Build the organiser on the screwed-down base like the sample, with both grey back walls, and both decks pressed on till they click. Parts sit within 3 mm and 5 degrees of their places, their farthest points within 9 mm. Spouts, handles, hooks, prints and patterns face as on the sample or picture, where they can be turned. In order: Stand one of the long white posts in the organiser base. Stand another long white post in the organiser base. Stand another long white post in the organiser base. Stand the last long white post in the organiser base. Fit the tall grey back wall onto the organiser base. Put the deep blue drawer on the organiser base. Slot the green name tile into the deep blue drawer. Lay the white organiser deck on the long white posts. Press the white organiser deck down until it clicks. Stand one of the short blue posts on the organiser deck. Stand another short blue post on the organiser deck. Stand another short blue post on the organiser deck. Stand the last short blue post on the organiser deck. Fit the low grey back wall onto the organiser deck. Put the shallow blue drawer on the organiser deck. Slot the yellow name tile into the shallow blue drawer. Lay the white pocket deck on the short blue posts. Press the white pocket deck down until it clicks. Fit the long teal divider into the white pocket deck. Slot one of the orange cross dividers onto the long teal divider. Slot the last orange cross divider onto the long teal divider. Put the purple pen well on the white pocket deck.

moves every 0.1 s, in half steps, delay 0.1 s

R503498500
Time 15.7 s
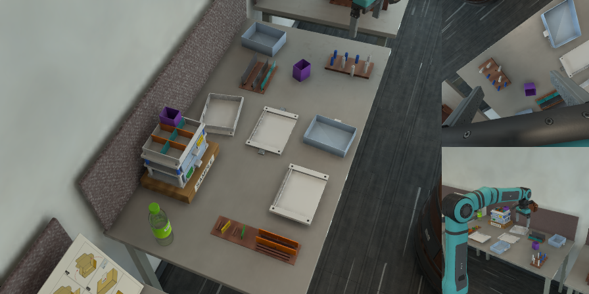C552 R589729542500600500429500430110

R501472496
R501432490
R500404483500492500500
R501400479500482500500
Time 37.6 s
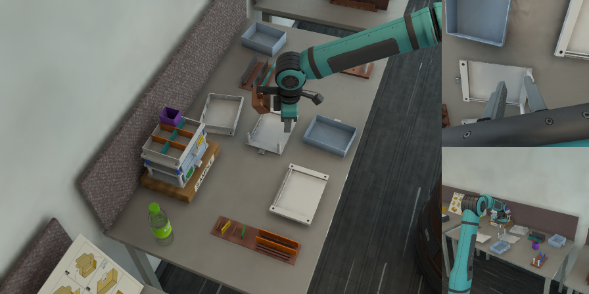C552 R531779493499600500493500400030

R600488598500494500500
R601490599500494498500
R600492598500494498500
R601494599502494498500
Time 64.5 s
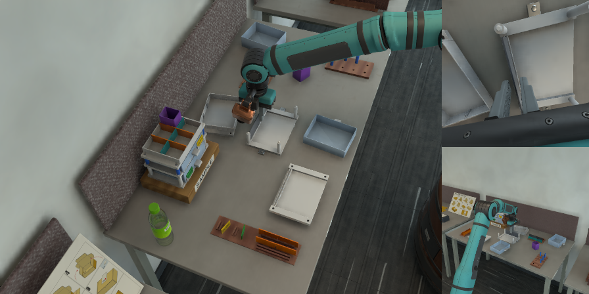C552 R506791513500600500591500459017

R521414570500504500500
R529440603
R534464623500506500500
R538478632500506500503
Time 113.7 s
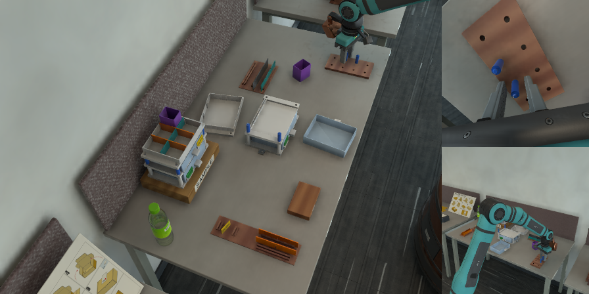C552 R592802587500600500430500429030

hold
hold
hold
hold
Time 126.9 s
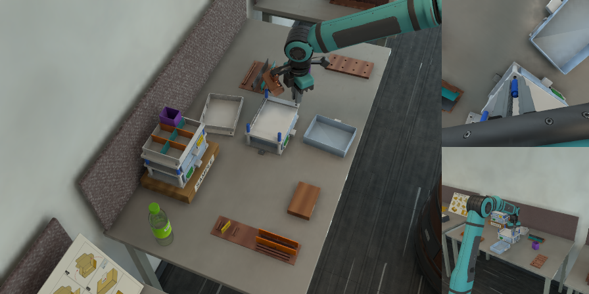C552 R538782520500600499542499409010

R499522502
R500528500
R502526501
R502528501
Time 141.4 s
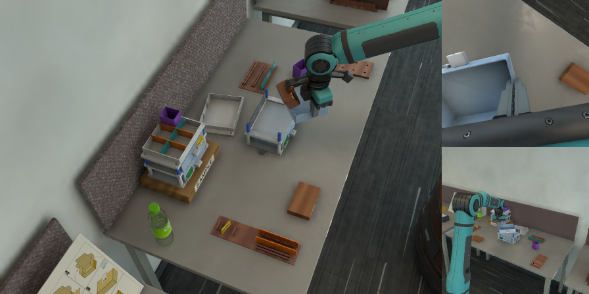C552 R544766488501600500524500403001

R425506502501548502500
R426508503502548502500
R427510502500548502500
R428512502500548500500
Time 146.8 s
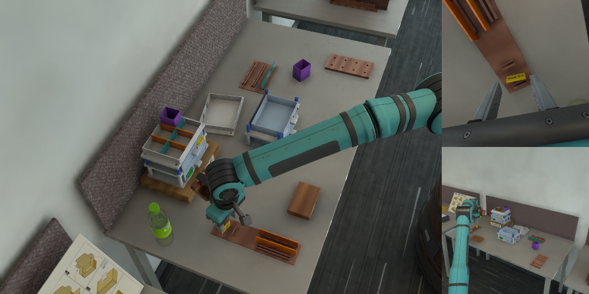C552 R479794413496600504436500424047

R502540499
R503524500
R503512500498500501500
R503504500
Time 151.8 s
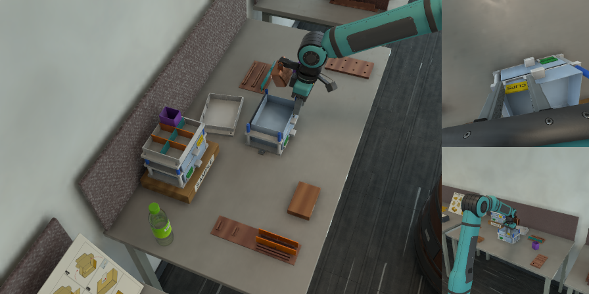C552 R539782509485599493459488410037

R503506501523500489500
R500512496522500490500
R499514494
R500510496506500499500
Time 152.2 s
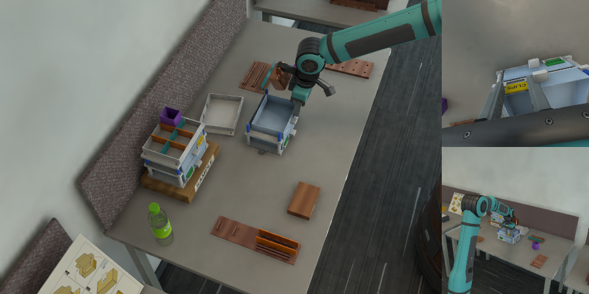C552 R538784509490599504459499409037

hold
hold
R502500499
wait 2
R502500499500500500510
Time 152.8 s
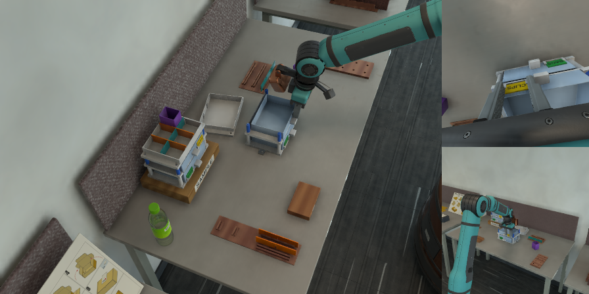C552 R538785509490599505459500409037

R502500499500500500504
hold
hold
R503472501
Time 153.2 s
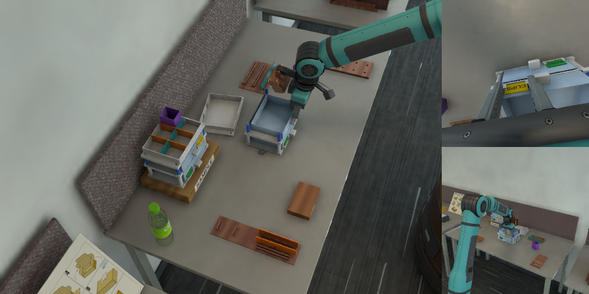C552 R538785509490599505459500409041

R501428502
R492404506500508500500
R478412515497520499500
R464442522496534497500
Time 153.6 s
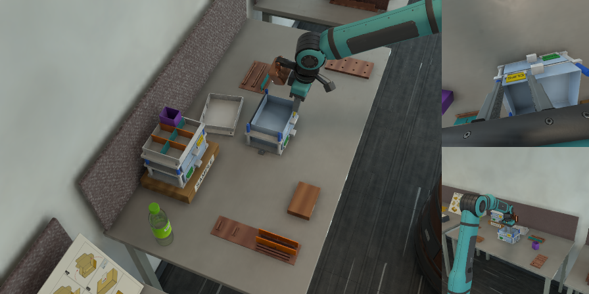C552 R537773509490599505455500411041

R454470529498542496500
R449484531498546497500
R447492532499548498500
R446494535499548498479
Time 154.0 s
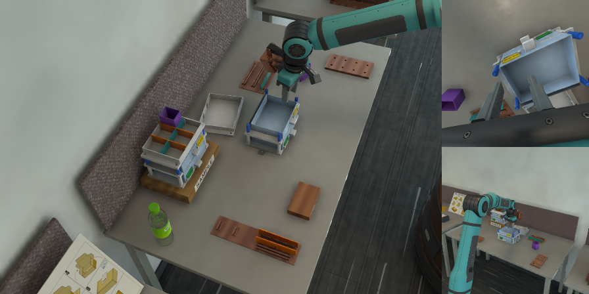C552 R529770514494600505434500425041

R446496536499548499500
R445498534497548497500
R445502535497550497500
R444504533497550498500
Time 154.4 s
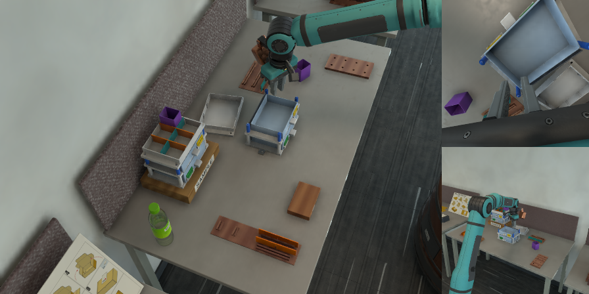C552 R519770520497600505416500446020

R445504534498550499500
R445508532498548499500
R447514531496548498500
R444528531496548501500
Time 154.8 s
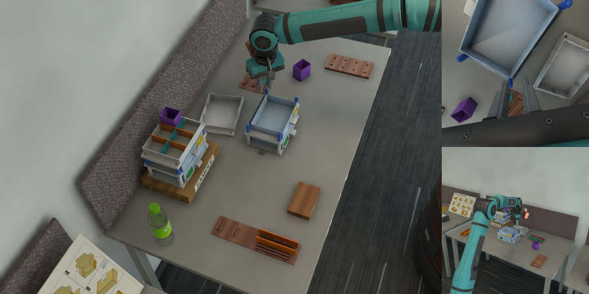C552 R510772525499600504404500471020

R444546534496548501500
R444560533498548502500
R442570534496548501500
R443574532496548500500
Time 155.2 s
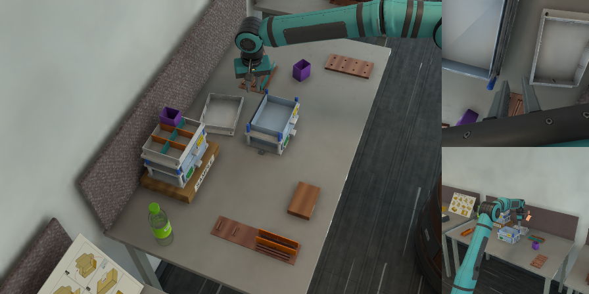C552 R500781531500600502400500499020

R444574534496548500500
R454560527498540500500
R472536518
R489514506500512502500
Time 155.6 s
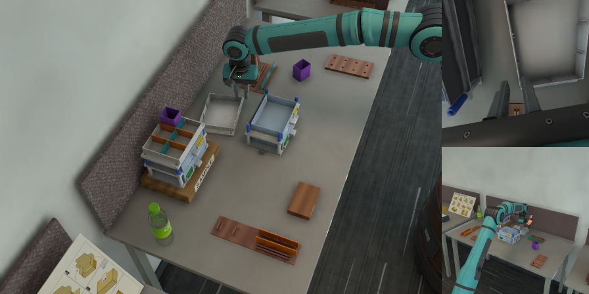C552 R492792536501600500402501522020

hold
hold
hold
R504516499
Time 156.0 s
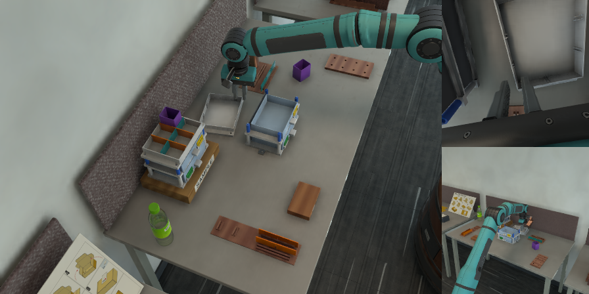C552 R492792536500600500403500524020

R504534499498500500500
R504550499
R502554501
R502540500
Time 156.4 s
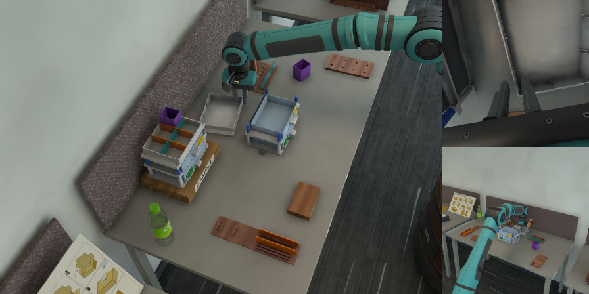C552 R492800536500600500403500524020

R502524500
hold
hold
hold
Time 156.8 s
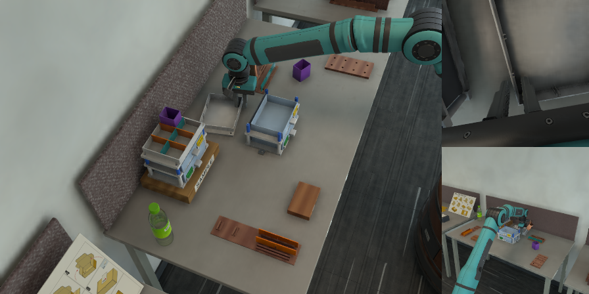C552 R492803536500600499403500524020

R502496500500500500480
hold
hold
hold
R502482501
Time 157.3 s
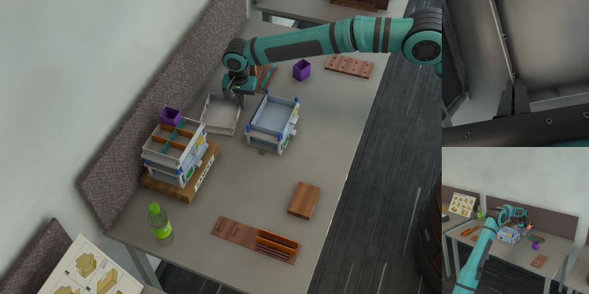C552 R492803536500600500403500524001

R502456501
R509424496
R524400488500502502500
R544390477500504502500
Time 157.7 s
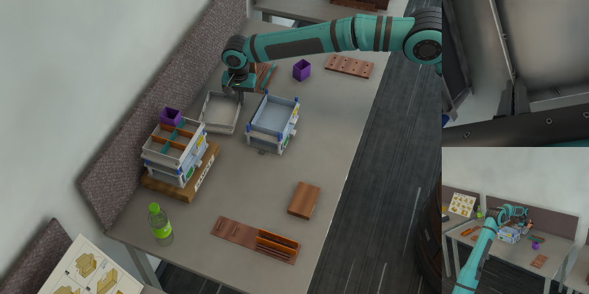C552 R492796535501600500403501524001

R564394466500508502500
R576402458498510500500
R583408455498510501500
R588418452500510500500
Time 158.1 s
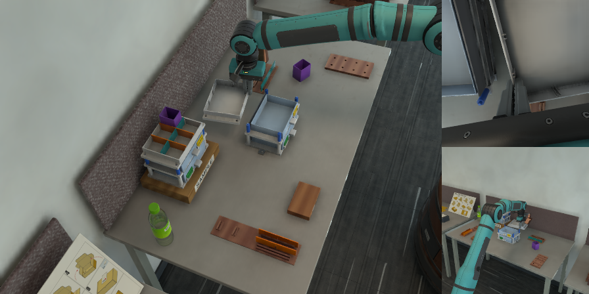C552 R502780530500600500404500528001

R595434448500512500500
R604458444500512500500
R609484442498514501500
R613502441498514501500
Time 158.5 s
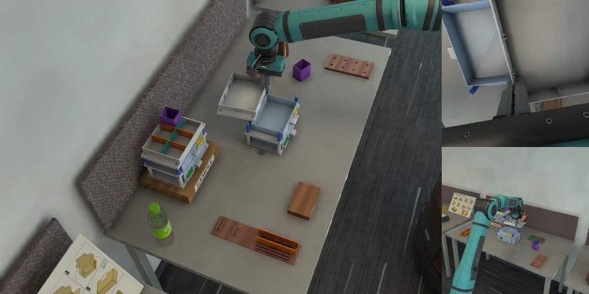C552 R518770521500600500406500534001

R613512438500514500500
R596512449500510500500
R560506468
hold
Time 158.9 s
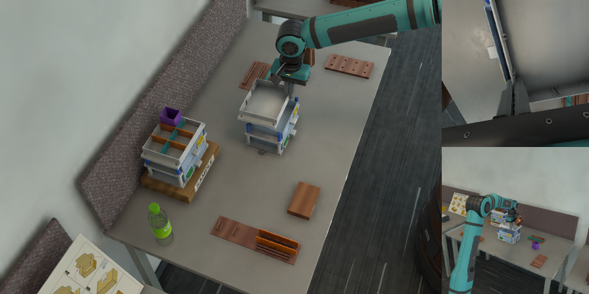C552 R535772512500600500409500541001

hold
hold
hold
hold
R502496499
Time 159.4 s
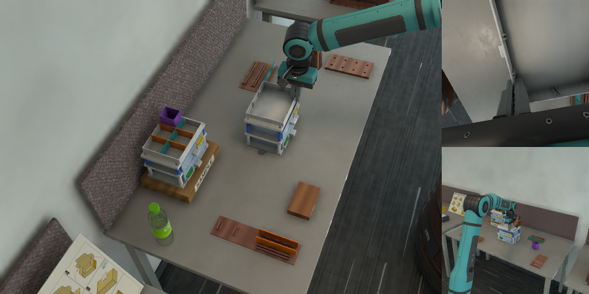C552 R536773511501600500409501542001

R502502499
R502514499499502503500
R502520499
R503520501
R503514501501500502500
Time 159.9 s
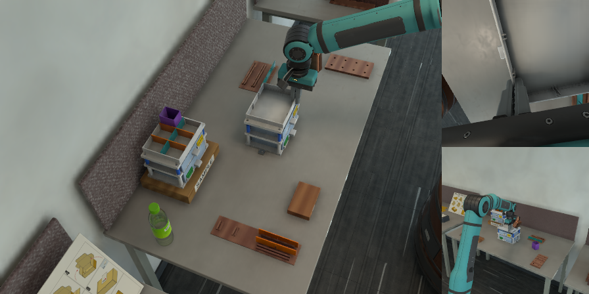C552 R536776511500600500409500542001

R502510499
R502506499
hold
hold
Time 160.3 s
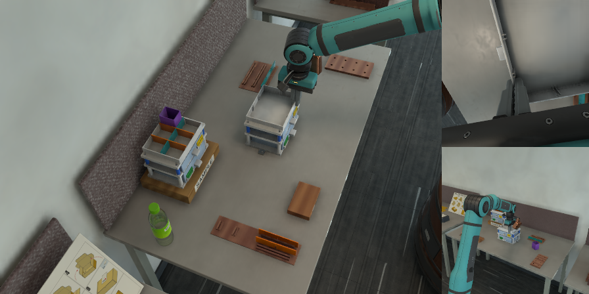C552 R536778511499600500409500542001

R503500501500500500518
hold
hold
R502498499
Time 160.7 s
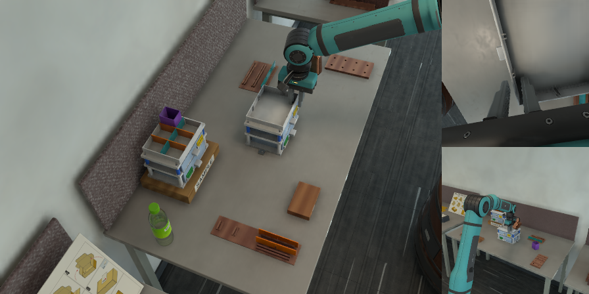C552 R536778511500600500409500542019

R502492499
R502464499
R497438499
R468446493
R433476485500500500480
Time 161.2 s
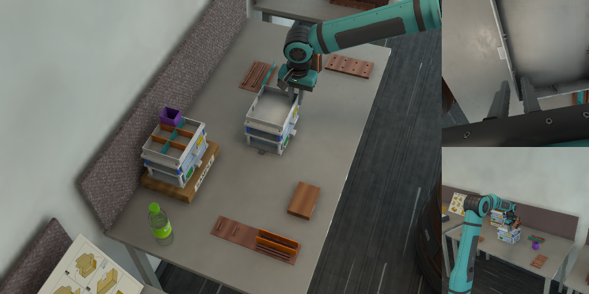C552 R536772511499600500409500542019

R403514477
R395534474
R423528481
hold
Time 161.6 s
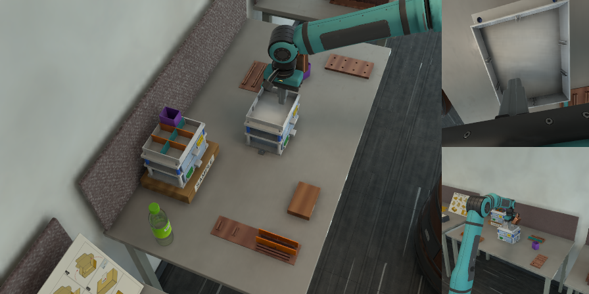C552 R521774507500600500409500542000

R488500497
R499496498
hold
hold
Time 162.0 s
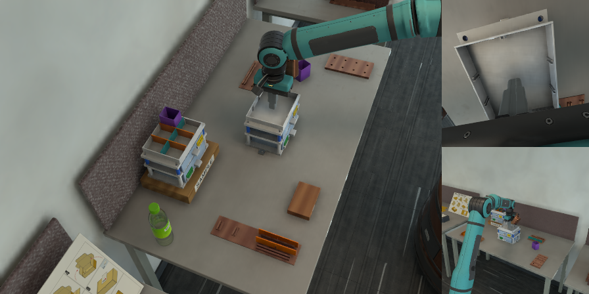C552 R518776507500600500409500542000

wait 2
R502508499
R502518499
R502530499
R502534499
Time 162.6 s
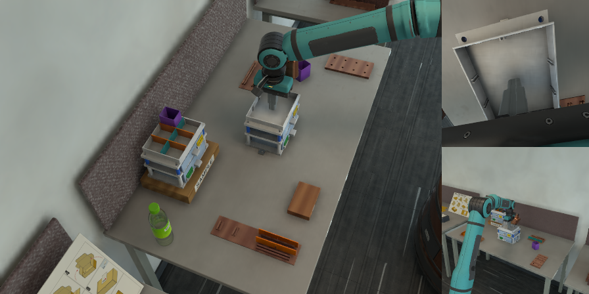C552 R517778507500600500409500542000

R504534498
R502542499
R502544499
hold
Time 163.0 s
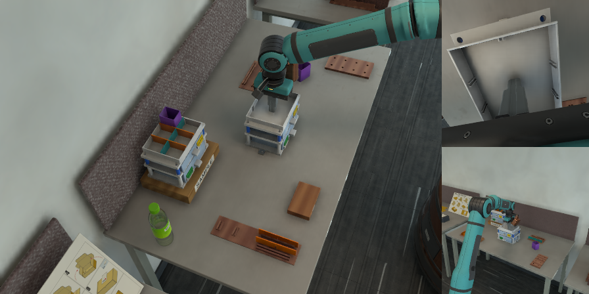C552 R517779507499600500409499542000

hold
hold
R502548499
R502552499
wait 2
R503510501
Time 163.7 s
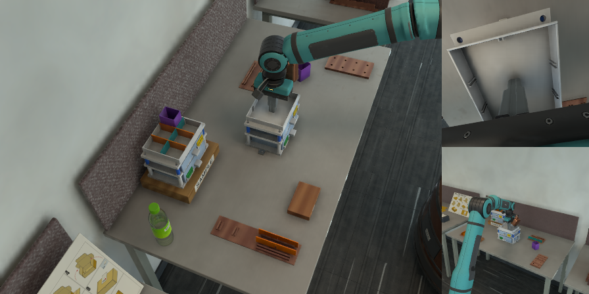C552 R517779507499600500409499542000

R503470505
R503436525
R505408553
R508406584
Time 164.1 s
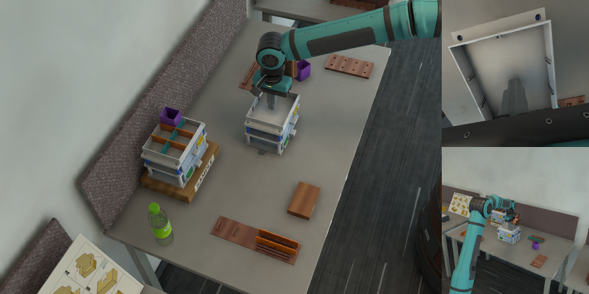C552 R517773510500600500409500542000

R506432608
R503470620
R502498624502500499517
R504524624
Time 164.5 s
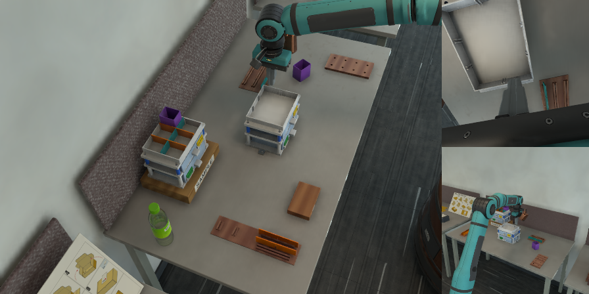C552 R518765528500600499409500542002

R503542622
R503556617
R503564616
R504572608
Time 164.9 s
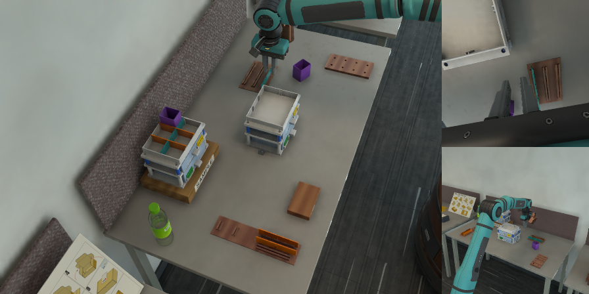C552 R518774548500600500409500542017

R504578604
R503582602
R502578596
R503554569
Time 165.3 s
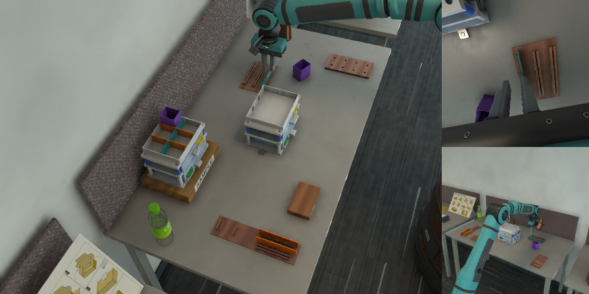C552 R518787565500600500409500542017

R503528536
hold
hold
hold
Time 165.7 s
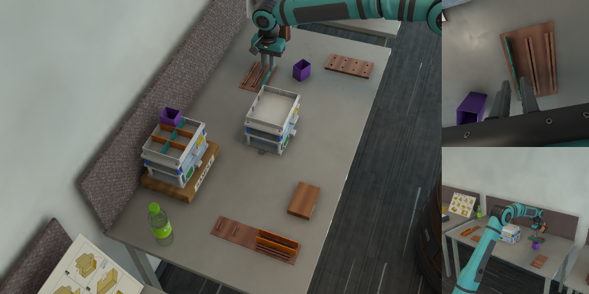C552 R518791570500600500409500542017

R503516501
R503536501498500501500
R503552501
R502554499
